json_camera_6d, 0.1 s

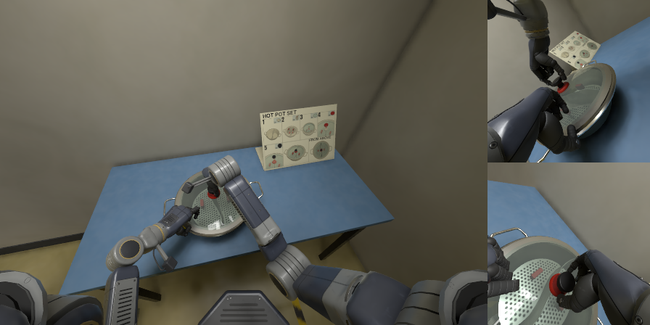R -120 100 667, 1 69 72, -50 -62 60, 30, tips 15 16 125, 15 78 125, 7 43 73, -10 39 63, -21 38 57. L -185 218 631, 19 40 90, -48 84 -27, 15, tips 18 -24 105, 18 -64 108, 6 -43 74, -10 -40 66, -22 -39 59. Base. Head 0 47. Camera 1490, 0 -68 -73
{"right": {"position": [-0.120, 0.100, 0.667], "rotation": [-0.864, 0.368, -0.344, -0.504, -0.623, 0.598], "gripper": 0.030, "thumb": [0.015, 0.016, 0.125], "index": [0.015, 0.078, 0.125], "middle": [0.007, 0.043, 0.073], "ring": [-0.010, 0.039, 0.063], "little": [-0.021, 0.038, 0.057]}, "left": {"position": [-0.185, 0.218, 0.631], "rotation": [0.858, 0.377, -0.350, -0.478, 0.836, -0.270], "gripper": 0.015, "thumb": [0.018, -0.024, 0.105], "index": [0.018, -0.064, 0.108], "middle": [0.006, -0.043, 0.074], "ring": [-0.010, -0.040, 0.066], "little": [-0.022, -0.039, 0.059]}, "base": [0.000, 0.000, 0.000], "head": [-0.001, 0.819]}

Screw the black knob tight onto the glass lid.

{"right": {"position": [-0.119, 0.099, 0.668], "rotation": [-0.534, 0.618, -0.577, -0.846, -0.381, 0.373], "gripper": 0.030, "thumb": [0.015, 0.016, 0.125], "index": [0.015, 0.077, 0.125], "middle": [0.007, 0.043, 0.074], "ring": [-0.010, 0.039, 0.065], "little": [-0.021, 0.038, 0.058]}, "left": {"position": [-0.185, 0.220, 0.634], "rotation": [0.858, 0.375, -0.352, -0.476, 0.837, -0.270], "gripper": 0.019, "thumb": [0.018, -0.020, 0.106], "index": [0.017, -0.064, 0.108], "middle": [0.006, -0.043, 0.074], "ring": [-0.010, -0.040, 0.066], "little": [-0.022, -0.040, 0.059]}, "base": [0.000, 0.000, 0.000], "head": [-0.001, 0.819]}
